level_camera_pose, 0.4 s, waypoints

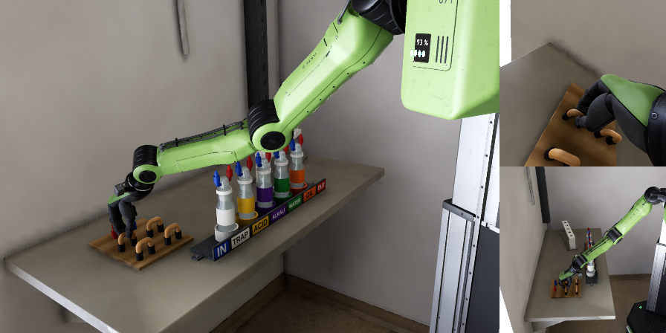R -333 508 995, -1 100 0, -77 -1 64, 7, tips 15 35 124, 24 57 125, 7 57 125, -10 40 61. Base. Camera 1344, -1 33 94, 100 4 0
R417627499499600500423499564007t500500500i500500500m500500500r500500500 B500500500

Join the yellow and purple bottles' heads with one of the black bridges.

R417626499499600500423499564000t502517494i498492497m499492496r500501497
